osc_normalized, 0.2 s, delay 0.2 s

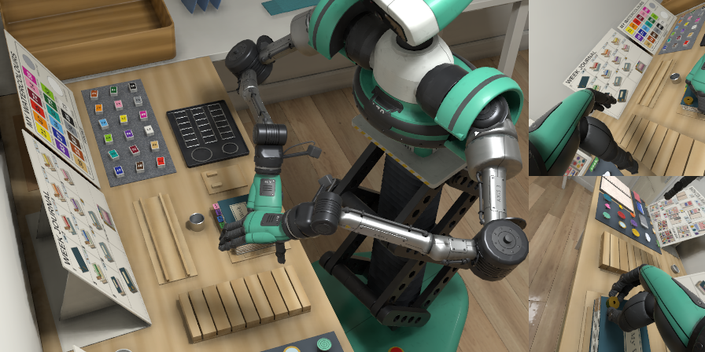R 391 -39 53, 0 -1 -100, 66 75 0, 14, tips 15 32 124, 24 61 125, 6 60 125, -10 40 59, -21 40 54. L 539 90 206, 12 -19 -98, -56 80 -22, 96, tips 15 12 123, 21 -106 124, 4 -106 125, -13 -107 122, -28 -104 102. Base. Camera 1242 1022 1553, -44 -56 -70, -79 61 1

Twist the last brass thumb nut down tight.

[-0.006, -0.003, -0.002, 0.004, -0.002, -0.598, 1.00, 0.000, 0.000, 0.000, 0.000, 0.000, 0.000, 0.000, 0.000, 0.000, -0.003, 0.005, -0.006, -0.002, 0.006, -0.007, 0.000, 0.000, 0.000, 0.000, 0.000, 0.000, -1.00, 0.000, 0.000, 0.000, 0.000, 0.000, 0.000, 0.000, 0.000, 0.000, 0.000, 0.000, 0.000, 0.000, 0.000, 0.000, 0.000, 0.000, 0.000]
